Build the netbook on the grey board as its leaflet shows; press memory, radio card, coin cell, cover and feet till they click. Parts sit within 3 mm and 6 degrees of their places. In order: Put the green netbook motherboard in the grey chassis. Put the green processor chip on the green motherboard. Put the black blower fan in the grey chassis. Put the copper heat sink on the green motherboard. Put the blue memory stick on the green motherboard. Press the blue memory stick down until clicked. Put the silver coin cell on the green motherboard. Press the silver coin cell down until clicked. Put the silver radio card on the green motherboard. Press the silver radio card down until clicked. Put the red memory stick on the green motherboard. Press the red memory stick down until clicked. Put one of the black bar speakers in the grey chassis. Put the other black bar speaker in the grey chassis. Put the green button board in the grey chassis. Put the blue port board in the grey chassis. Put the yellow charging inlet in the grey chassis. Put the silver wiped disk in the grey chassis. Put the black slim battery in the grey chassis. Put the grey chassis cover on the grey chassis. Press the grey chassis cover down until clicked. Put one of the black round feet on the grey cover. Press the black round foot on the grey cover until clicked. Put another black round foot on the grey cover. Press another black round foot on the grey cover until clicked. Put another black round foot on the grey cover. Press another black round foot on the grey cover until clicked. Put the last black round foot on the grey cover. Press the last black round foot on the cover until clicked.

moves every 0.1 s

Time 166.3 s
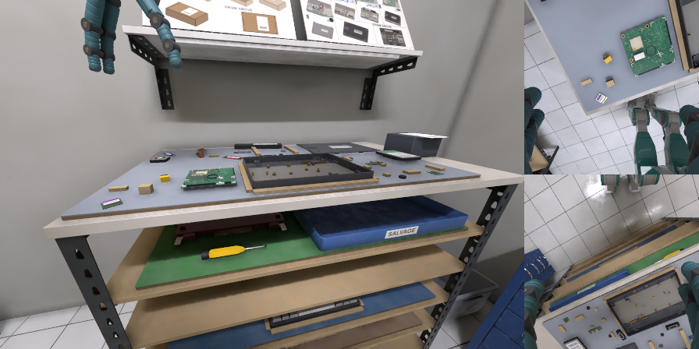C520 R541452286500600499402500522126t500425646i512574647m488574647e607409252 L449475336499600501597501478126t500575645i512426647m488426647e390429291 E513520

hold
B502499502
B506495507
B511489513
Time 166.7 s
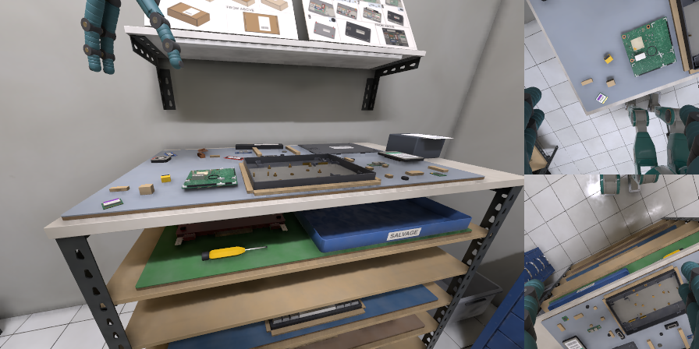C520 R541452286500600499402500522126t500425646i512574647m488574647e607409251 L449475336500600501597501478126t500575645i512426647m488426647e390429292 E513520

B517483520
B523478526
B528475532
B531472536
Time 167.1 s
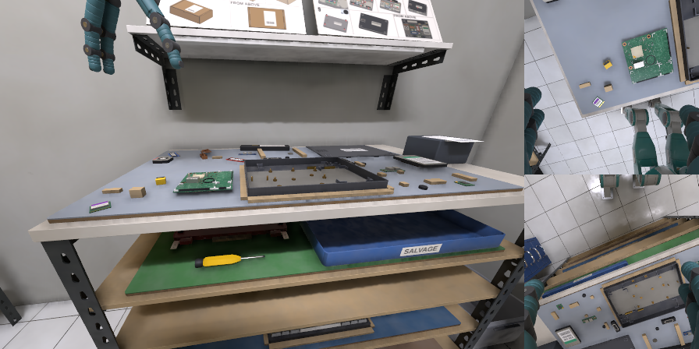C520 R541452286500600499402500522126t500425646i512574647m488574647e606409249 L449475336499600501597501478126t500575645i512426647m488426647e389429292 E513520

B534469540
B537466542
B539465544
B539465545
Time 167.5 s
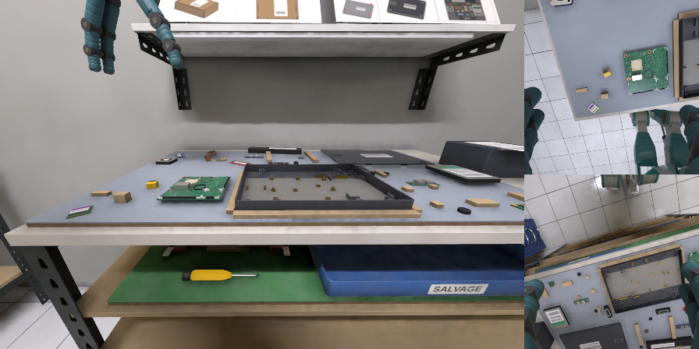C520 R541452286500600499402500522126t500425646i512574647m488574647e605409249 L449475336499600501597501478126t500575645i512426647m488426647e389429292 E513520

B539466545
B537467543
B535468540
B532471536
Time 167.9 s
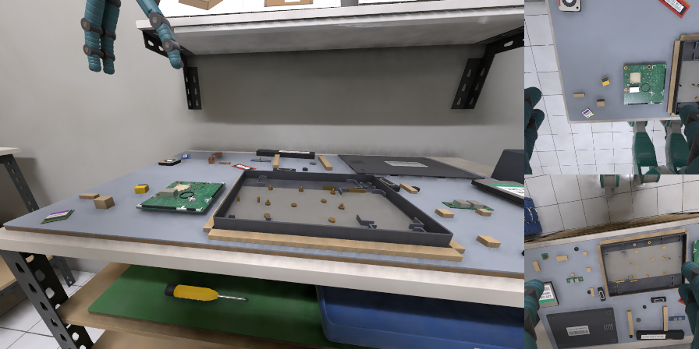C520 R541452286500600499402500522126t500425646i512574647m488574647e605409249 L449475336499600501597501478126t500575645i512426647m488426647e389429292 E513520

B528474532
B523479527
B517484521
B512489514
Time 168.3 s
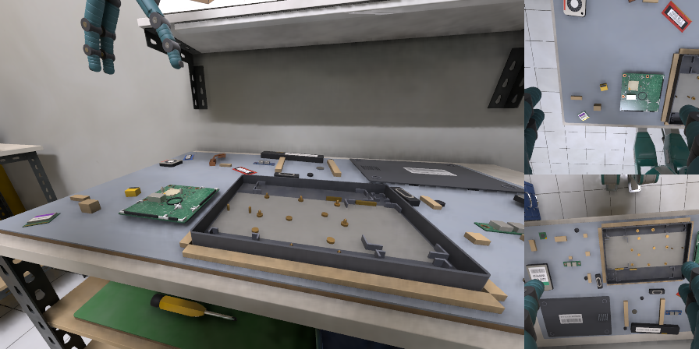C520 R541452286500600499402500522126t500425646i512574647m488574647e606408251 L449475336499600501597501478126t500575645i512426647m488426647e389429291 E513520

B506494508
hold
hold
hold
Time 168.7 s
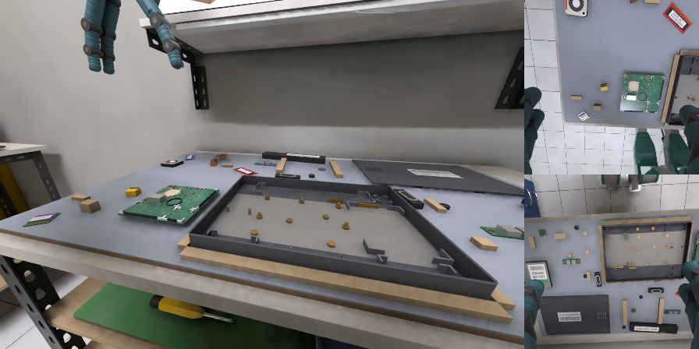C520 R541452286500600499402500522126t500425646i512574647m488574647e607409252 L449475336499600501597501478126t500575645i512426647m488426647e390429292 E513520

hold
hold
hold
hold
E498498
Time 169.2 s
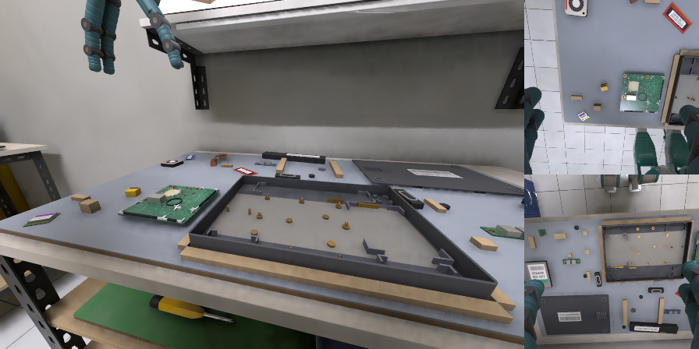C520 R541452286500600499402500522126t500425646i512574647m488574647e607409252 L449475336499600501597501478126t500575645i512426647m488426647e390429291 E513520

E484485
E463465
E448452
E452455
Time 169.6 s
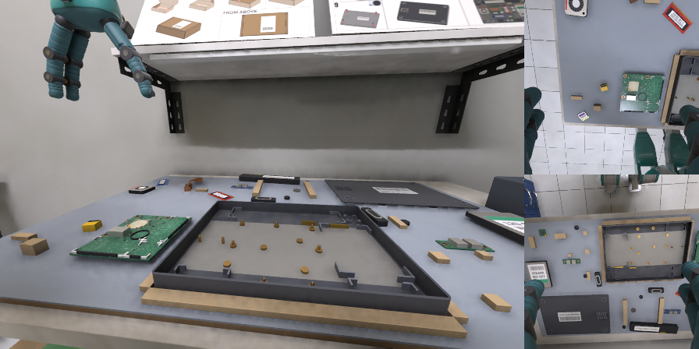C512 R532455290500600499400500507126t500425646i512574647m488574647e602412267 L434478327499600501600501492126t500575645i512426647m488426647e382433274 E504512

hold
hold
hold
hold
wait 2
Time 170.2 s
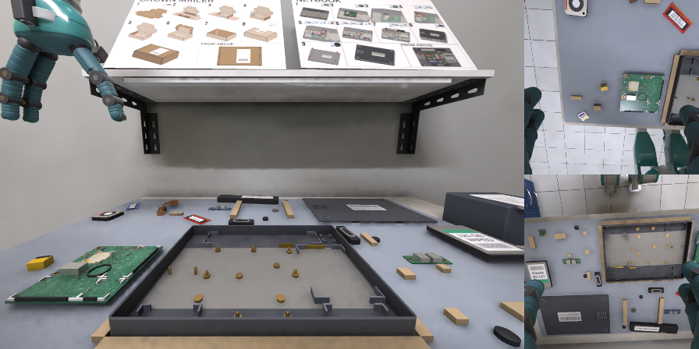C508 R527457292500600499400500500126t500425646i512574647m488574647e599413274 L427480321499600501600501500126t500575645i512426647m488426647e379434264 E500508

hold
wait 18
R506503500 L500504504505500500500
R513507500 L501509509512500500500
R525513500 L501517517522499500500
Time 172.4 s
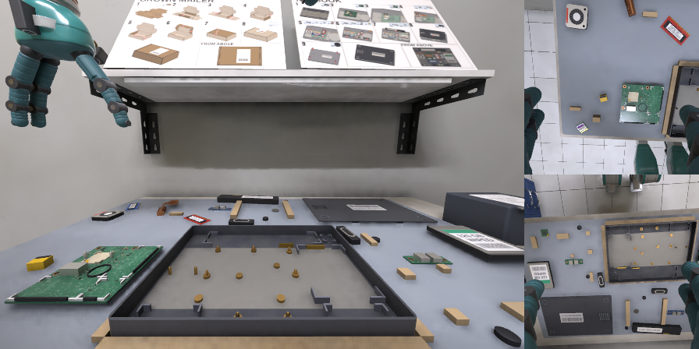C508 R531459292500600499400500500126t500425646i512574647m488574647e601415273 L427482324499599513600501500126t500575645i512426647m488426647e377435263 E500508

R536518500 L501523524531499500500
R546524500 L501527528536499500500
R550526500e541523471 L502526527536500500500
R553527499 L503520520528501500500
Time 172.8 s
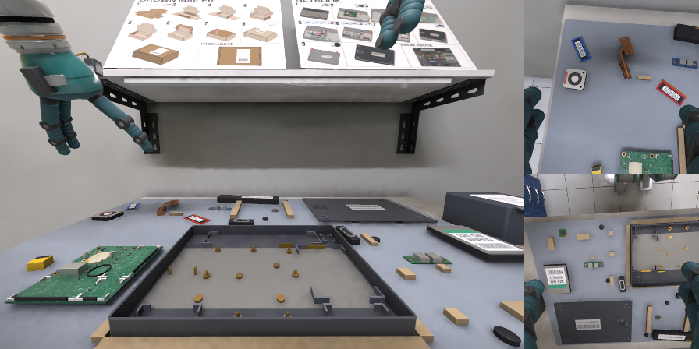C508 R551469292499600499400499500126t500425646i512574647m488574647e617424264 L428493336499581558600501500126t500575645i512426647m488426647e371440254 E500508

R552526499 L503512512517501500500
R547525500 L501506506508500500500
R541522500501501499500
R529515500
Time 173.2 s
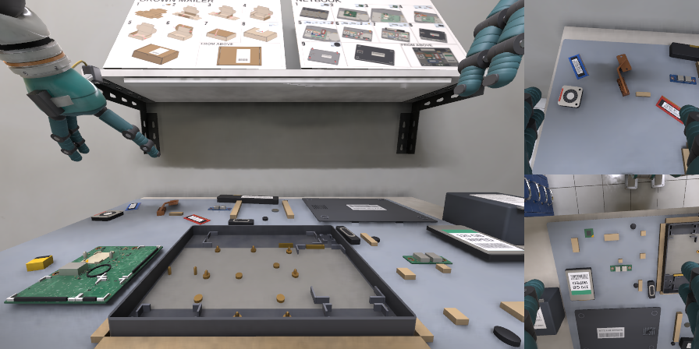C508 R570479292499600500400499500126t500425646i512574647m488574647e630434250 L428494339500574567600500500126t500575645i512426647m488426647e370442253 E500508

R518509500500500499500
R508504500
hold
hold
hold
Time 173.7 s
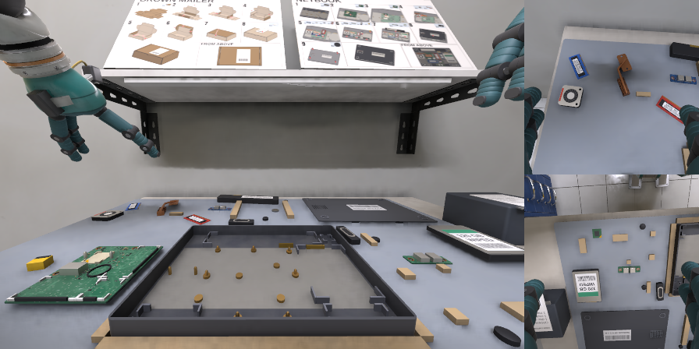C508 R573481292500600500400500500126t500425646i512574647m488574647e632436246 L428494339500575567600500500126t500575645i512426647m488426647e370442253 E500508

hold
L502503497498503502500t500496500i500504500m500504500
L504507492496508506500t500495500i500505500m500505500
L507513486491516512500t500495500i500505500m500505500
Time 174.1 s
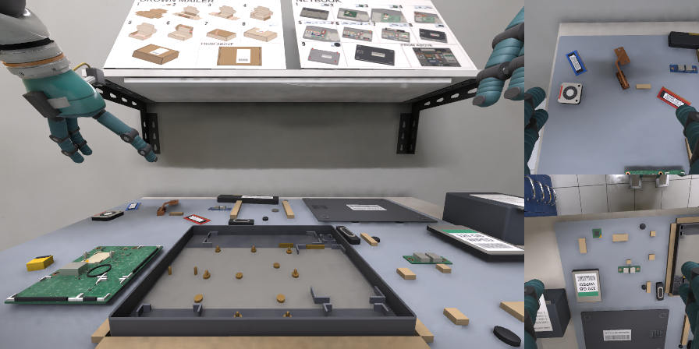C508 R573481292500600500400500500126t500425646i512574647m488574647e632436246 L429497336500577563599507492123t500571646i512430647m488430647e370442253 E500508

L510519479487523517500t500497501i500502501m500502501
L513524474484530519500t500490503i500508502m500508502e507497512
L514527471481534519500t500497501i500503501m500503501
L514527471481537518500t500490502i500509501m500509501
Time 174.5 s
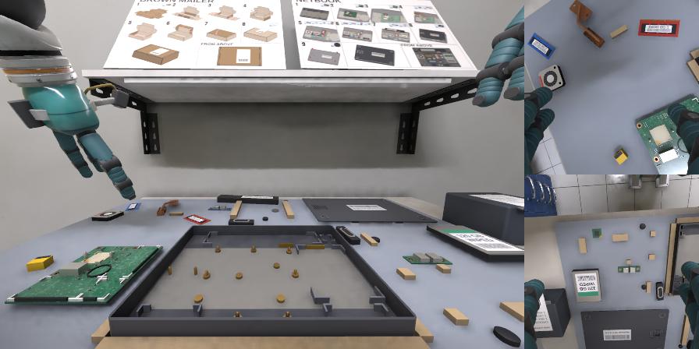C508 R573481292500600500400500500126t500425646i512574647m488574647e632436246 L435507325500591542580525446112t500564648i512436648m488436648e372441258 E500508

L514529471481539516500t500505498i500496499m500496499
L515529470481540513500
L514527471481540509500i500494498m500494498e511502519
L513525473482537506500
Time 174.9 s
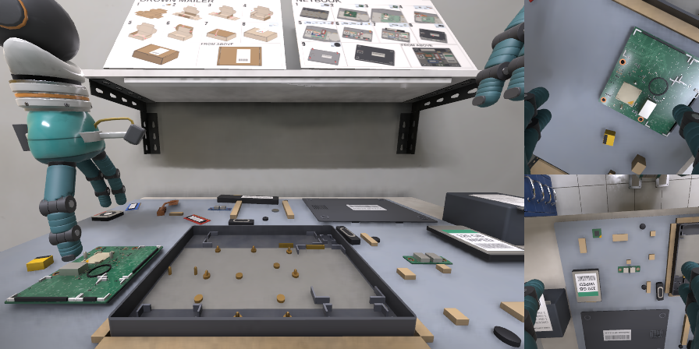C508 R573481292500600500400500500126t500425646i512574647m488574647e632436246 L441520311500599515531515406119t500569646i512432647m488432647e376443266 E500508

L512522478485533504500
L508517484489524502500
L505510490493515500500
L502504495496507500500
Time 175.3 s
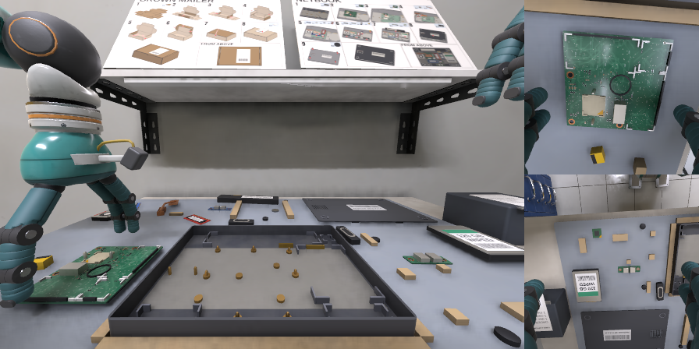C508 R573481292500600500400500500126t500425646i512574647m488574647e632436246 L444526305500600501500501400120t500569646i512432646m488432646e380445272 E500508

hold
L500500500
hold
L500501500
L501506501
L501512501501500500500
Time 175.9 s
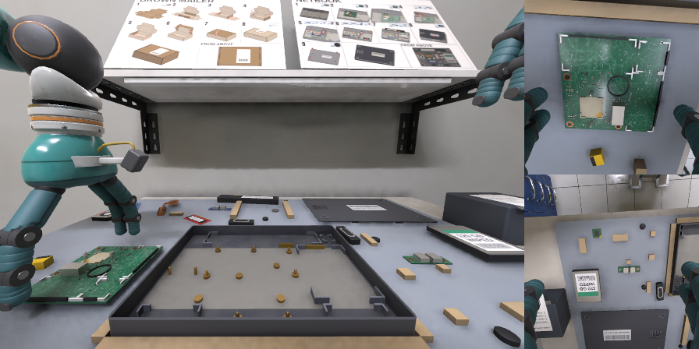C508 R573481292500600500400500500126t500425646i512574647m488574647e632436246 L444527305500600500500500400120t500569646i512432646m488432646e380446272 E500508

L501515501
L500513500
L500507500
hold
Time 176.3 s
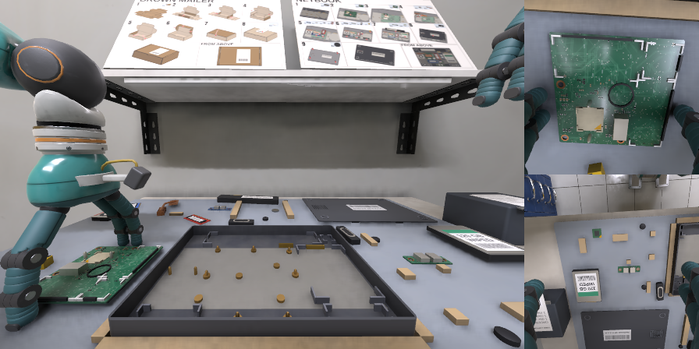C508 R573481292500600500400500500126t500425646i512574647m488574647e632436246 L444532305500600501500501400120t500569646i512432646m488432646e380448274 E500508

hold
Lt500495500i500505500m500505500
Lt500494500i500506500m500506500
Li500506500m500506500
L500501500t500496500i500506500m500506500
Li500506500m500506500
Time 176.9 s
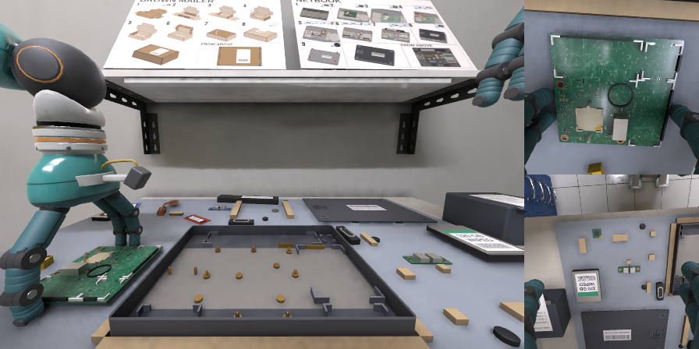C508 R573481292500600500400500500126t500425646i512574647m488574647e632436246 L444532305500600501500501400110t500565645i512438646m488438646e380448274 E500508

Lt500497500i500506500m500506500
Lt500496500i500506500m500506500
Lt500495500i500507500m500507500
Lt500499501i500503501m500502501
Lt500495501i500505501m500505501
Lt500489503i500509502m500509502
Lt500487502i500511501m500511501
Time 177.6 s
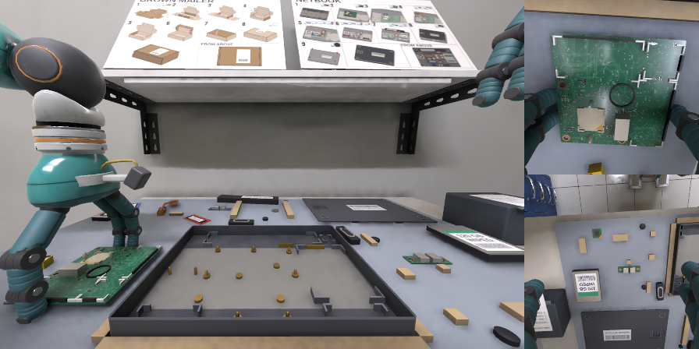C508 R573481292500600500400500500126t500425646i512574647m488574647e632436246 L444532305500600501500501400103t500562646i512443646m488443646e380448274 E500508

hold
Lt500486501i500512501m500512501
L500501500
L500496500
L500490500
L500483500
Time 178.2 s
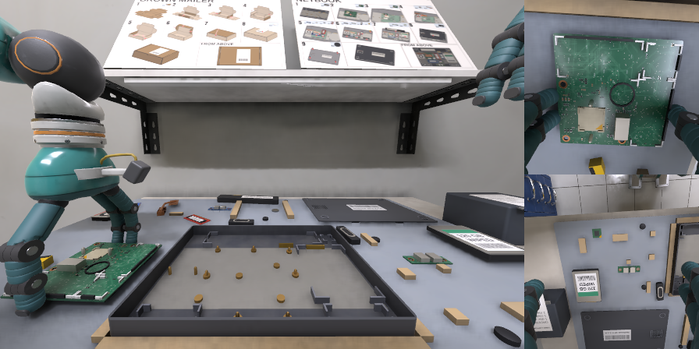C508 R573481292500600500400500500126t500425646i512574647m488574647e632436246 L444529305500600501500501400102t500562645i512443646m488443646e380447273 E500508

L500480500
L500486500
Le501495499
hold
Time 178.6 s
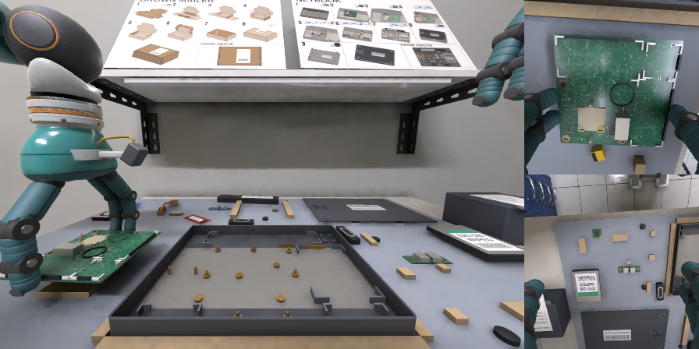C508 R573480292500600500400500500126t500425646i512574647m488574647e632436246 L444525305500600501500501400102t500562645i512443646m488443646e380445272 E500508

hold
L507499500
L515499500
L528498501500500499500
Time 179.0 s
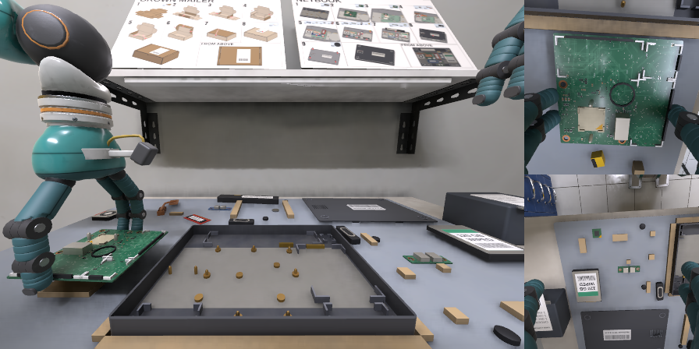C508 R573480292500600500400500500126t500425646i512574647m488574647e632436246 L449524305500600501500501400102t500562645i512443646m488443646e382444274 E500508

L541498502
L551497502499500499500e537498535
L556497501499500498500e544497535
L558497501500500498500
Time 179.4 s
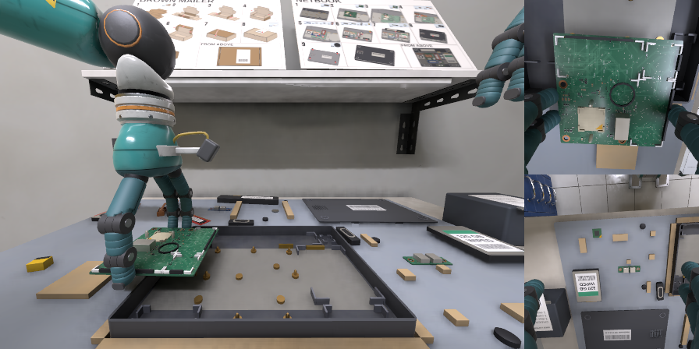C508 R573481292500600500400500500126t500425646i512574647m488574647e632436246 L471524305502600500500500400102t500562645i512443646m488443646e396444288 E500508

L558498501500500498500
L551505501
L541512502e536507518
L523515501e521506510
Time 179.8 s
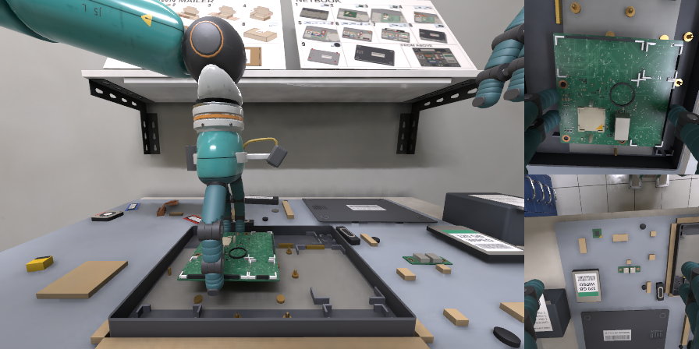C508 R573481292500600500400500500126t500425646i512574647m488574647e632436246 L491527305503600500500500400102t500562645i512443646m488443646e416446298 E500508

L508514501501500499500
L501508500
L499504500
hold
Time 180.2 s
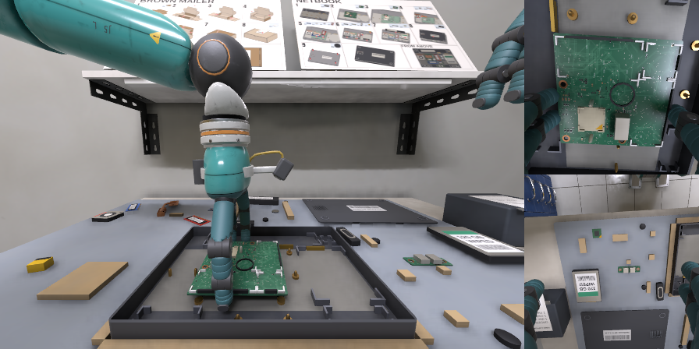C508 R573481292500600500400500500126t500425646i512574647m488574647e632436246 L492530305504600500500500400102t500562645i512443646m488443646e418449300 E500508

hold
L501501499
L502502497500500499500t500488502i500510501m500510501
Lt500489502
Li500509501m500509501
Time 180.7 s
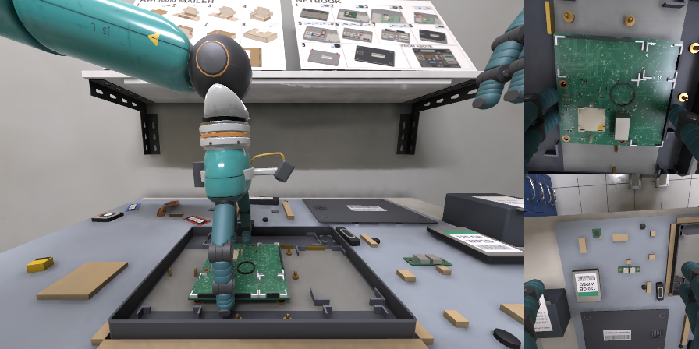C508 R573481292500600500400500500126t500425646i512574647m488574647e632436246 L493531305505600500500500400102t500563646i512444646m488443646e418449300 E500508

Lt500489501
Li500508501m500508501
L500500500t500490501
L500501500
L500503501t500492501i500506500m500506500
Lt500497500i500502500m500502500
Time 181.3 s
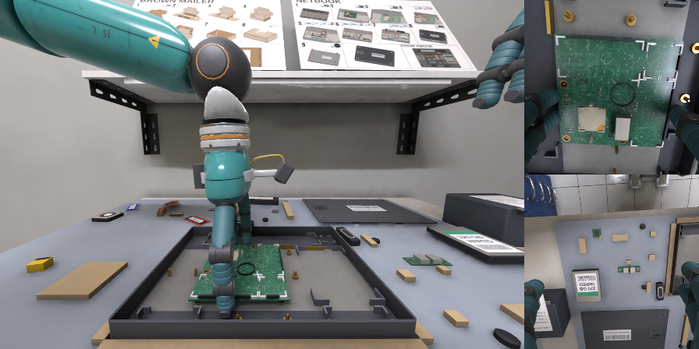C508 R573481292500600500400500500126t500425646i512574647m488574647e632436246 L493531305505600500500500400102t500563645i512443646m488443646e418450300 E500508

Lt500501500i500499500m500499500
Lt500502500i500498500m500498500
Lt500503500i500497500m500497500
Lt500504500i500494500m500494500
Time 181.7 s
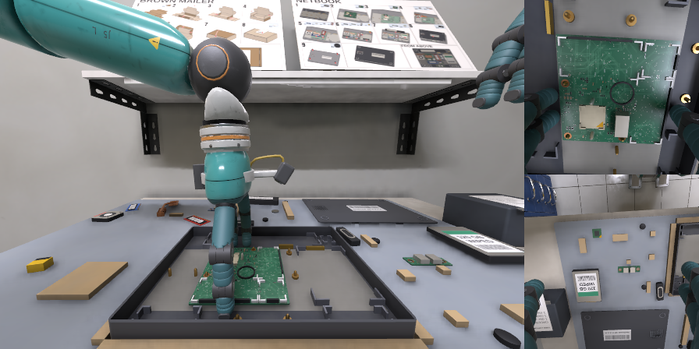C508 R573481292500600500400500500126t500425646i512574647m488574647e632436246 L493531305505600500500500400108t500566645i512441646m488441646e418450300 E500508

Lt500501500
hold
Lt500498500
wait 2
L500496500
L500492499
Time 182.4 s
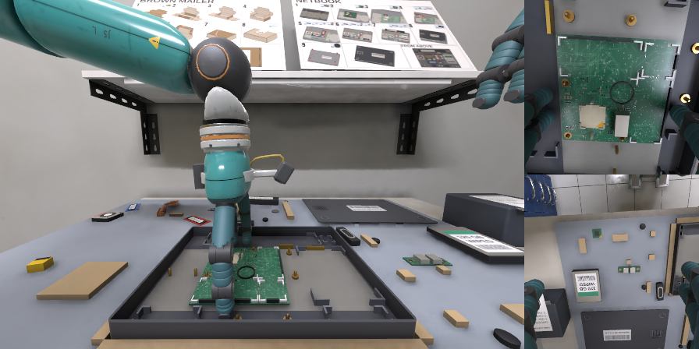C508 R573481292500600500400500500126t500425646i512574647m488574647e632436246 L493531305505600500500500400112t500565645i512437646m488436646e418450300 E500508

L500490499
L500491500
L500494500
hold
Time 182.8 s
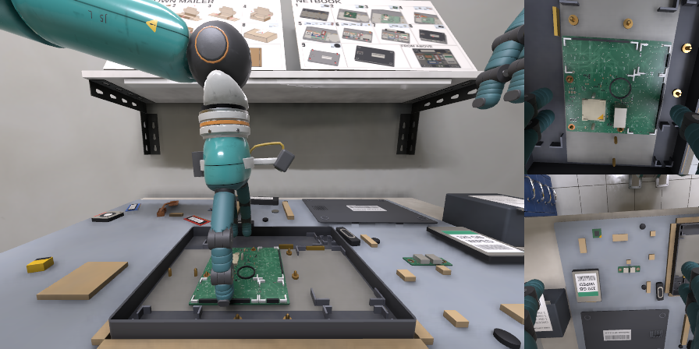C508 R573481292500600500400500500126t500425646i512574647m488574647e632436246 L493527305505600500500500400112t500565645i512437646m488436646e417448299 E500508

hold
hold
B500500495
B500500482
L501500500 B500500464
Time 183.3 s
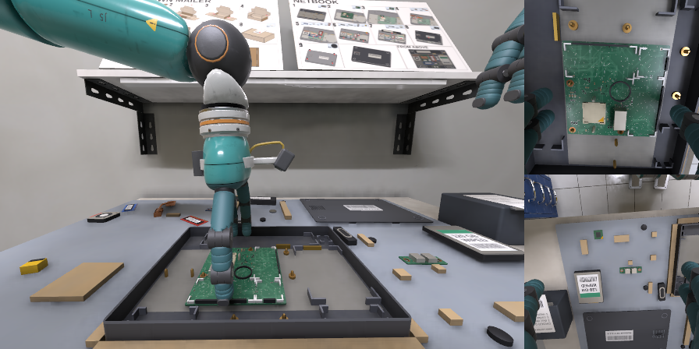C508 R573481292500600500400500500126t500425646i512574647m488574647e632436246 L493527305505600500500500400112t500565645i512437646m488436646e417448299 E500508

B500499448
B501499439
B501499439
B501500446
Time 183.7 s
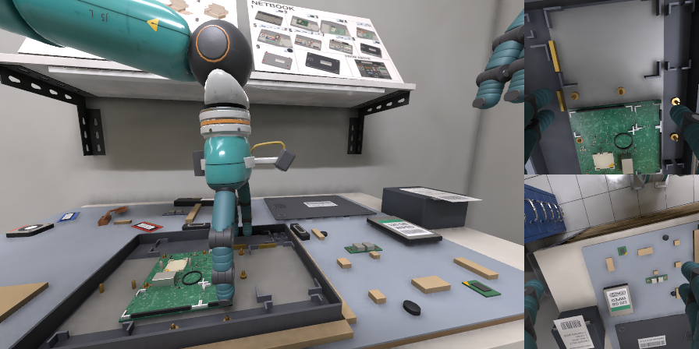C508 R573481292500600500400500500126t500425646i512574647m488574647e632436246 L493527305505600500500500400112t500565645i512437646m488436646e417448299 E500508

B500500460
B500500478
hold
hold
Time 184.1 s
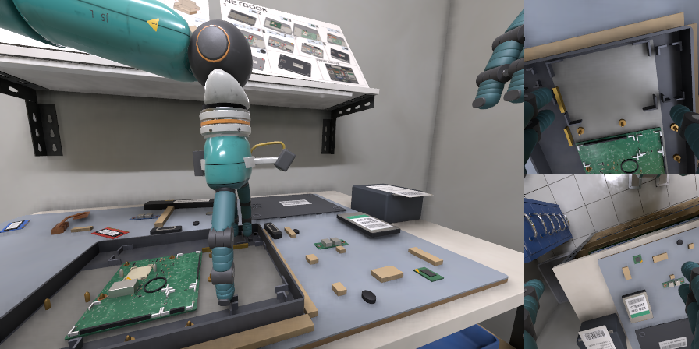C508 R573481292500600500400500500126t500425646i512574647m488574647e632436246 L493527305505600500500500400112t500565645i512437646m488436646e418448299 E500508

hold
hold
hold
R498506501t500505500i500495500m500495500 L498494500t500494500i500506500m500506500
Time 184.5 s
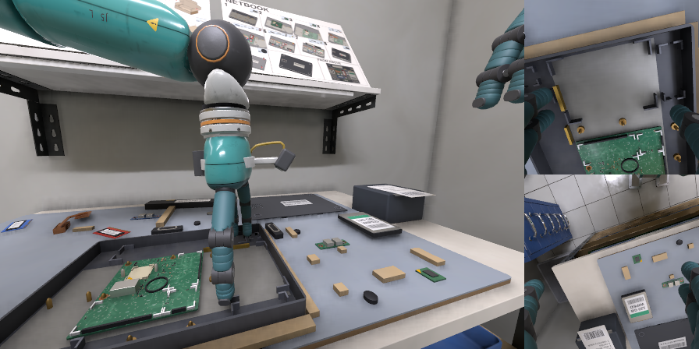C508 R573481292500600500400500500126t500425646i512574647m488574647e632436246 L493527305505600500500500400112t500565645i512437646m488436646e418448299 E500508

R495514504500501500500t500512500i500488500m500488500 L492489501t500487500i500513500m500513500
R491527507500502500500 L477490503m500513500
R488538509500503500500t500510499i500490499m500490499 L461494505500500501500t500491500i500512500m500513500
R484548512500503500500t500507500i500489500m500489500 L449498507i500513496m500513496
